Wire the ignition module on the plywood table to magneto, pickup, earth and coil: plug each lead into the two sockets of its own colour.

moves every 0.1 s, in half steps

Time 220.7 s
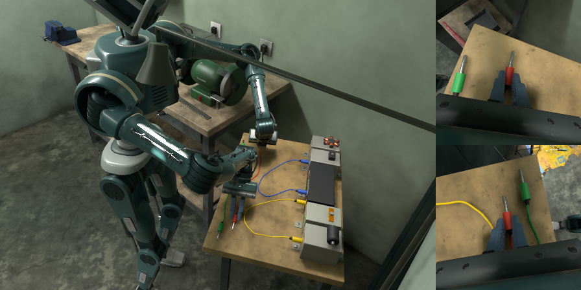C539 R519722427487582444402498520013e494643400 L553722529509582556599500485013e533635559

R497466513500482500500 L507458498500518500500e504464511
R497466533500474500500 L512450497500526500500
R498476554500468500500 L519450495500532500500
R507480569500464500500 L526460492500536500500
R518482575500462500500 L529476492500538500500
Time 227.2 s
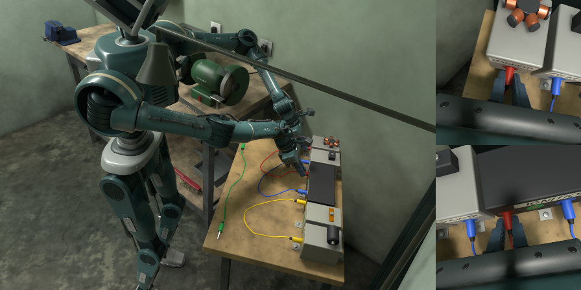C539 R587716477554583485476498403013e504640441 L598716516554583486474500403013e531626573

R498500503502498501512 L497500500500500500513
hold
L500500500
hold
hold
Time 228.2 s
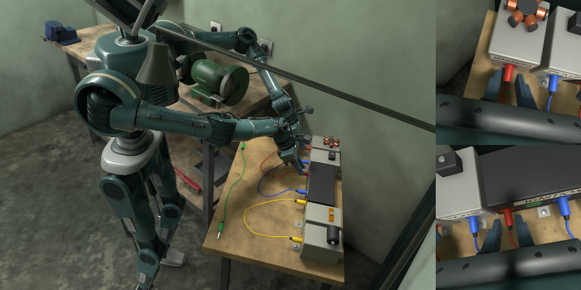C539 R584713478553583485475499403025e505637439 L596712516555583487476500403026e530625574

R466464499500516500500 L468464506498484499500
R454472485500526500500 L460472507498474499500
R442482468500532500500 L454484505501468498500
R431494455500536500500 L449492504501466498500
R427500444500536500500 L445500503500464497500
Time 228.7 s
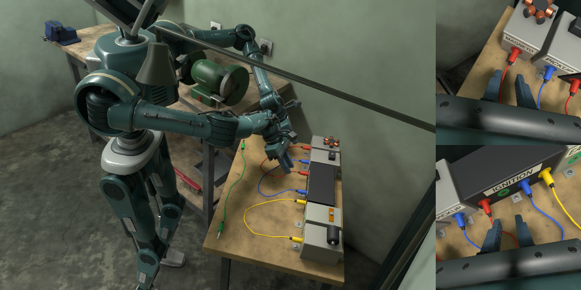C539 R569707470548583472450499413025e506631429 L584707518558582501502500400026e529623578

R424504441499536502500e495488454 L445504503500462497500e507508485
R424504441499538502500 L443504502500462497500
R424504441499538502500 L445502503501464496500
R424504441499538502500 L445502503502464497500
R424504441499538502500 L445504503501464498500
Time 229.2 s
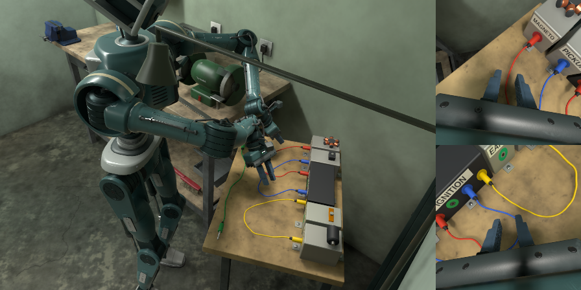C539 R549708454536582456424499435025e504629417 L568707518556580522536500407026e531627573

R424506441500536500500 L445502503501464498500
R422506440500536500500e484502455 L442502503501462498500
R424504441500538503500 L443502502502462497500
R426502443500538503500 L443504502504464498500
R424504441499538502500 L445504503503464500500
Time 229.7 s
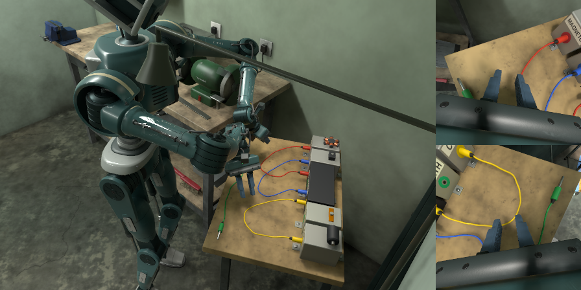C539 R528708438519583447406499465025e499630404 L553708519547578541566500425026e532633565

R424504441499536502500 L445502503501462498500
R424506444499536502500 L445502503501462498500e503514470
R429506445499538502500 L445502503503464500500e506502466
R438510452499536502500 L446504504504464498500e505500464
R456520466500532500500 L448506502504464498500e504502468
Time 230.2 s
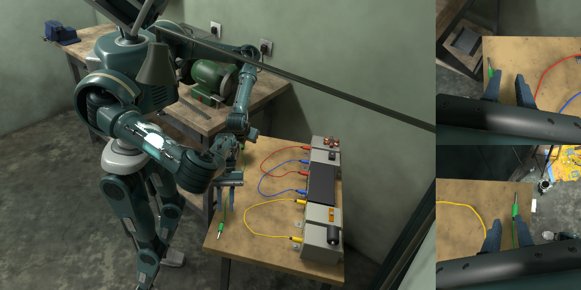C539 R509710424500582443400498498025e491633391 L538709520532576557587500451026e533636557

R473524479500524500500 L455510503503464500500e503500470
R489520491499516502500 L468520503503466500500e502500474
R498514499499508502500 L482524501500474500500e501500476
L493522499500486500500e501500483
L498512499500492500500e501496488
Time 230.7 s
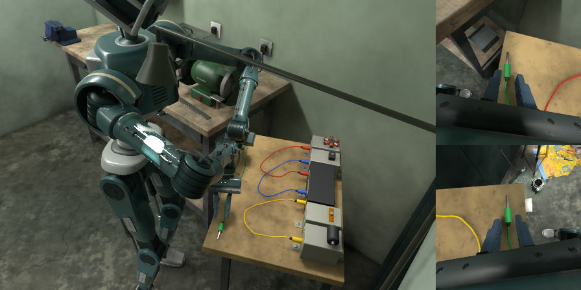C539 R507714422494582443400498508025e489636389 L532713520518575564596500473026e534636550

L498506499e501498496
Le500502500
R500500500
hold
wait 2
R501500498
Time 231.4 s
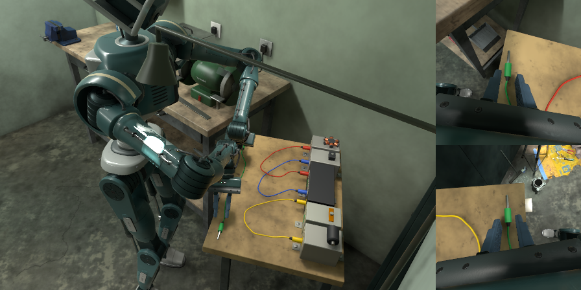C539 R507714422494582443400498508025e489636389 L532714520517575564596500474026e534636550

hold
hold
hold
R502506497500506500500 L502506504500496500500
R502514494500510500500 L504514508500492500500
R502524491500514500500 L506524515500488500500
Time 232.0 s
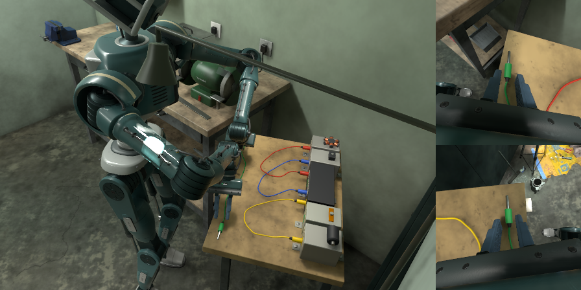C539 R508716421492582443401498512025e489637389 L532715521516575564597500476026e534637550

R501532486500518500500 L505530519500486500500
R499534484500516500500 L504532518500488500500
R497530488501510498500 L503528515500492500500
R499518492e498502499 L501518511
R498510496 L501510506
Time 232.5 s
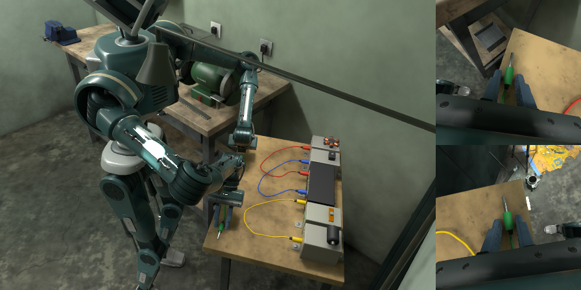C539 R507723418486582445403498523025e487641389 L533722525510575566599500485026e533641553

hold
hold
R500504500499500502475 L502504501500500500474
hold
hold
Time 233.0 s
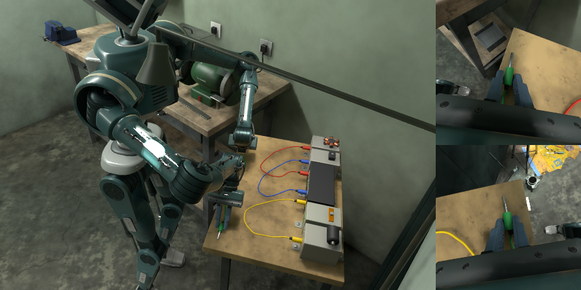C539 R507723418485582444403498523014e488641390 L533722525510575566599500485015e532641552

hold
hold
hold
R498500499 L499500502
R498492499503498500500 L499492502500502500500
R503476500502492501500 L502476497500508500500
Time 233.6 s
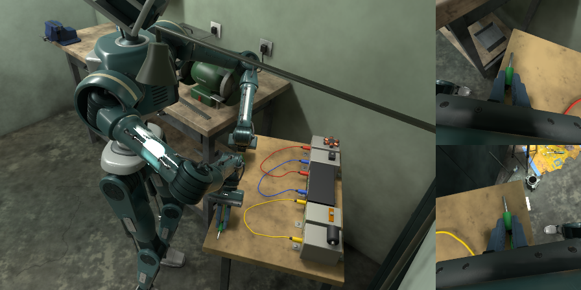C539 R507722418486582445402498522013e487640389 L533721525510575565599500484013e533641553

R512460501500482500500 L509460489500518500500
R522452504500474500500 L513454480500526500500
R531452506500466500500 L520452470500534500500
R539462508500464500500 L525460461500538500500
R547476508500462500500 L529472456500538500500e506468469
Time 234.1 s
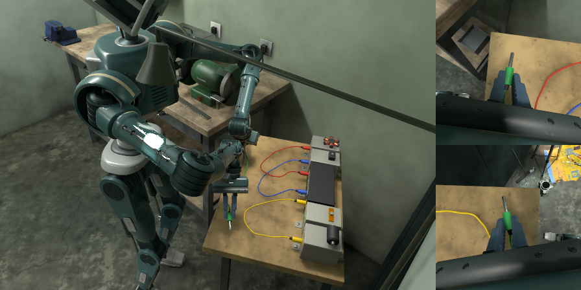C539 R515711420502582443400498494013e489632388 L538710518528575559590500457013e534633551

R551486509501462498500 L532484452500538500500
R554494509501462498500 L536494447500538500500
R553500510500462500500 L534500446500538500500
R554500512500462500500 L536500447500538500500
R555498510501462498500 L537500445500538500500
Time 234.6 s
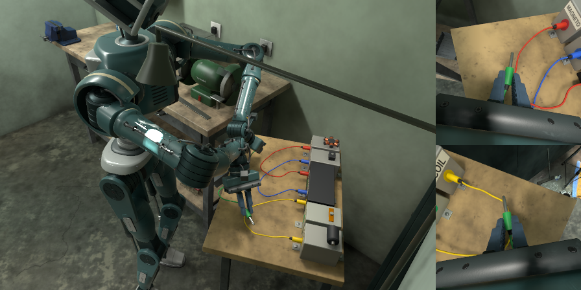C539 R530710422521583448409498459013e491628390 L548709504547575546569501428013e535628542

R554500509501462498500e505484504 L536500444498538499500
R553500510500462500500e505484504 L536500444498538499500
R554498512500462500500e503488502 L536500447500538500500
R555500510500462500500e503486502 L536500447500538500500
R554500509500462500500 L536500447500538500500
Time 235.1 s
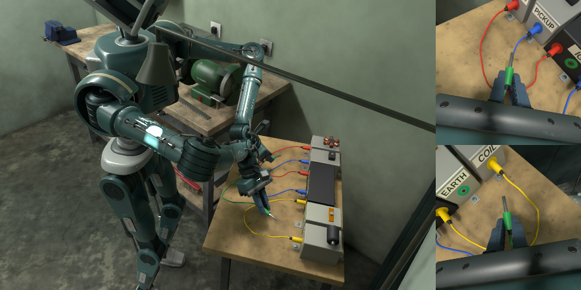C539 R545710425538583459429498429013e492624391 L558709489561575526540501408013e535625536

R553498510501462498500 L536500447500538500500
R553498510503464500500 L534500446499538502500
R549502508500464500500 L536498447498538499500
R545508507500462500500 L536500447498538499500
R535516504500462500500 L534504450500538500500e499494494
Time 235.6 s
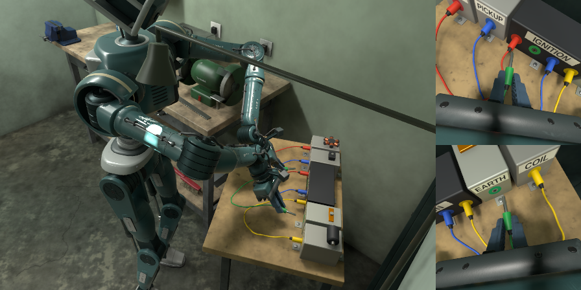C539 R558711427549584476458498409013e492623391 L567709474566575503505500400013e534624534

R524524498500466500500 L530508458500538500500
R514526498500476500500 L524516468499536502500e502516514
R508520499500486500500 L518526483499534502500e502526530
R503512500500492500500 L515526494500526500500
R501504498 L510520497498516499500
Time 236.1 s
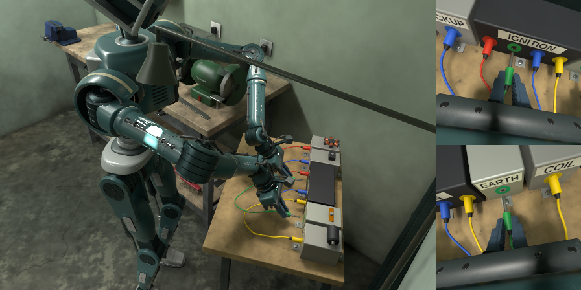C539 R561716427552584484474498403013e492625390 L573714468564575484475500403013e535627537

L504512498500508500500
R500500500
hold
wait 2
R506500499 L506500499
R511500496502498501500 L512500497498502499500
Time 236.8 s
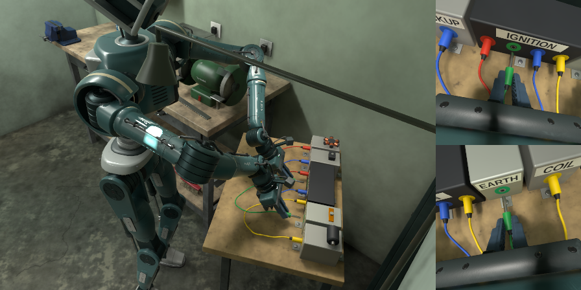C539 R561716427552584484474498403013e492625390 L574715468563575483473500404013e535628537

R514502495 L515500497
R514500495 L514500498
R511500499 L511500496
R510500497 L511500496
R507500498
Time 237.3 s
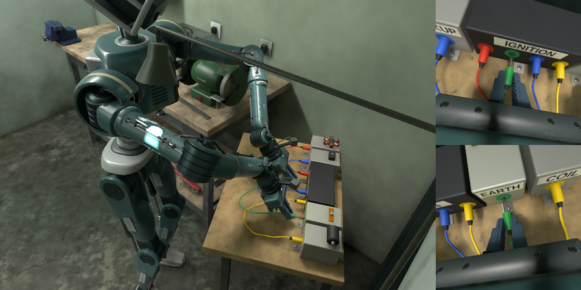C539 R565716426552584485475499403013e492625391 L577715467563575482472500404013e534628537

hold
hold
hold
R510500497 L512500497
R523498493498500499500 L525498494
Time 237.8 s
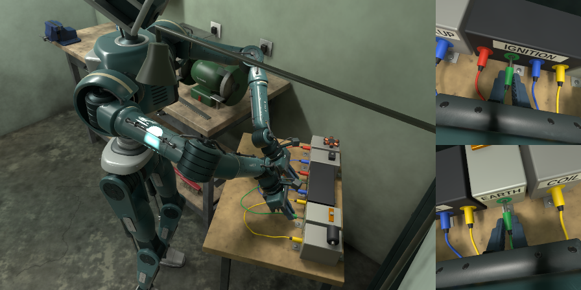C539 R566716425552584485475499403013e493625392 L579715466563575482472500404013e534628536

R538498487498500496500 L540496493499498494500e498514493
R552494479497502490500 L555494494499498489500e497528498
R552494479 L559494495
R553494478 L560492494
R560494475496500489500 L566494493
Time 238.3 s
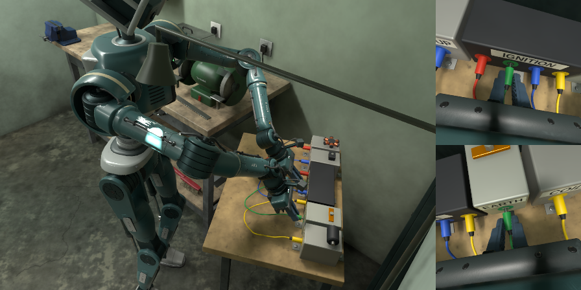C539 R570716424552584485475498403013e494627394 L583715465563575482472500404013e534632535

R561492474 L569494493
R546492480 L558494497499496489500
hold
hold
R535494484498500493500 L545494497
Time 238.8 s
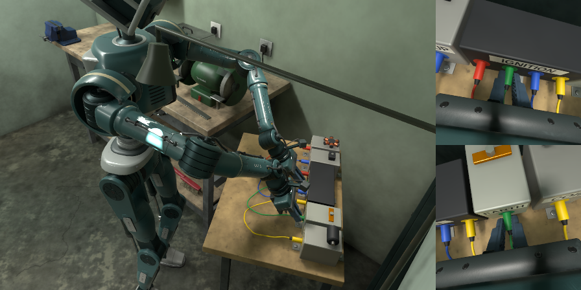C539 R572717424552584485475498403013e495627395 L584715465563575482472500404013e534632534

R523496490498500496500 L537496498499498492500
R511498496500500497500 L526496500499498494500
R500500500501500498500 L516498499498500496500
R500500500502500501500 L507500501498500499500
R500500500 L500500500
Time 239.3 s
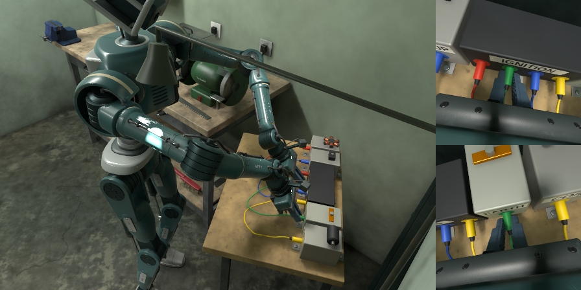C539 R572717424552584485475499403013e494627394 L584715465563575482472500404013e534632536

L500500500500500500500
R500500500
hold
L497500500
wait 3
R497500500
R496500502
hold
hold
R500498500
hold
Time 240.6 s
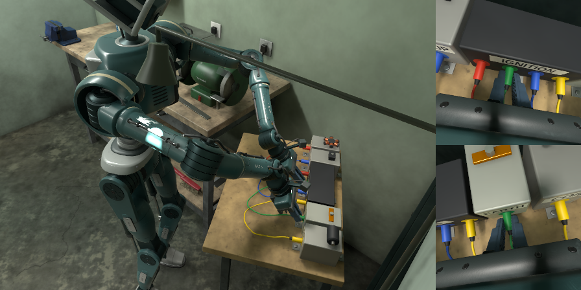C539 R572717424551585485475499403013e494627394 L584715465563575482472500404013e534632536

hold
hold
R499500502500500500517 L497500500500500500517
R497500500
hold
L500500500
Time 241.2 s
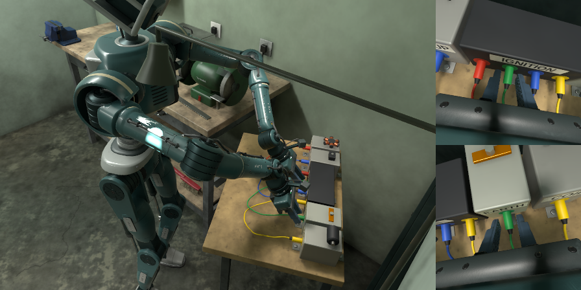C539 R571716424551585485475499403030e494627394 L584715465563575482472500404030e534632536

hold
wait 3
R500498500 L500498500
R496490502 L496490502
R488480503 L489480504
R478466506 L478466506
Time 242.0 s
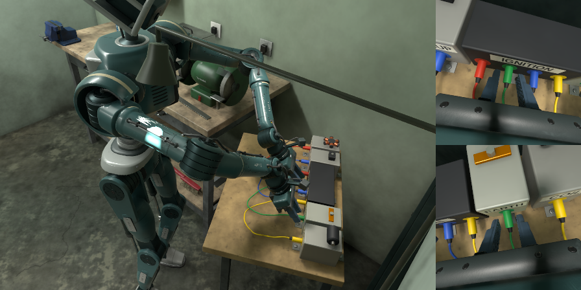C539 R570714424551585485475499403030e493625393 L583713465563575482472500404030e534630537

R471454508 L471454508
R463446512 L464444510
R459438511 L460438512
R455432513 L455434513
R453430515500500500500 L453432515
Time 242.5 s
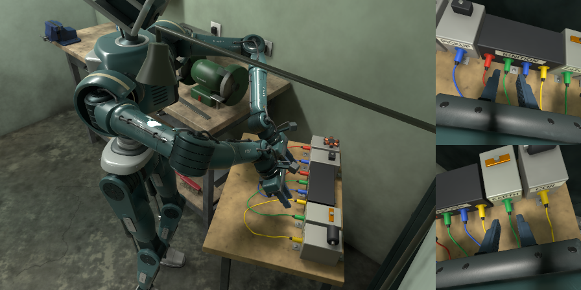C539 R560699427551585485475499403030e488615386 L573698468563575481472500404030e536620544

R453434515e478450483 L455432513
R459442511e480456487 L459440511
R469458507e483476487 L471458508
R484474505e489484491 L485476503
L494492501
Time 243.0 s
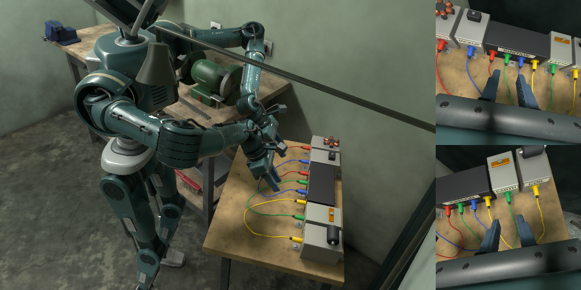C539 R551685430552584485474499403030e483606382 L563684471563575482472500404030e535611549

L499498502
hold
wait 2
R500500500
R501500498
R503500500
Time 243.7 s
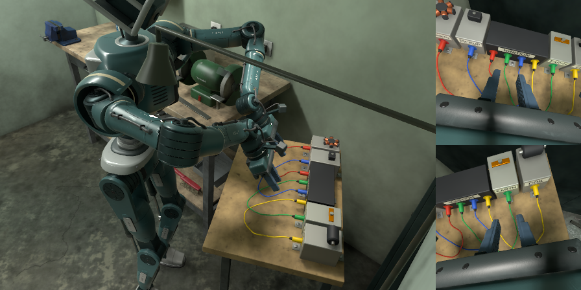C539 R551685430551585485474499403030e483606382 L563684471563575482472500404030e535610549

hold
hold
hold
hold
hold
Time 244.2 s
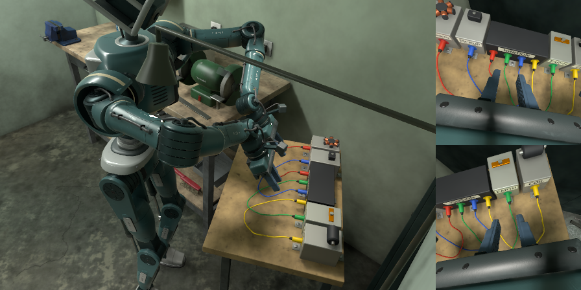C539 R551685430551585485474499403030e483606382 L563684471563575482472500404030e535610549

hold
hold
hold
hold
hold
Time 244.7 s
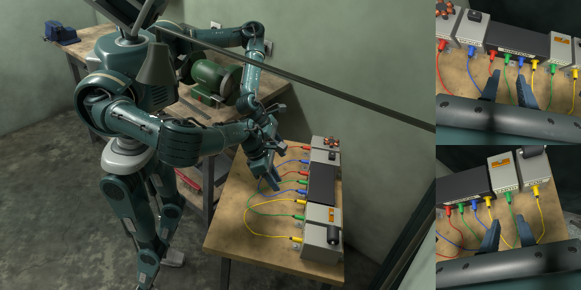C539 R551685430551585485474499403030e483606382 L563684471563575482472500404030e535610549

done
